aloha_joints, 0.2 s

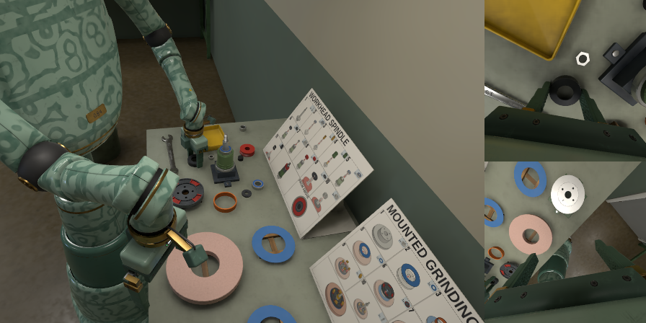R joints 30 -10 10 89 96 158 100, 468 -239 279, 0 0 -100, 0 -100 0, 110. L joints -5 41 -43 91 49 -71 -65, 219 304 15, -1 0 -100, 85 -52 -1, 56. Torso joints 605. Base. Camera 684 -469 811, -25 70 -67, 92 39 6
[-0.080, 0.723, -0.745, 1.584, 0.861, -1.240, -1.135, 0.51, 0.529, -0.169, 0.179, 1.547, 1.682, 2.754, 1.752, 1.00, 0.605, 0.000, 0.000, 0.000]

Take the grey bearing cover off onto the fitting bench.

[-0.077, 0.720, -0.746, 1.577, 0.861, -1.236, -1.139, 0.65, 0.530, -0.169, 0.179, 1.545, 1.683, 2.753, 1.754, 1.00, 0.605, 0.000, 0.000, 0.000]
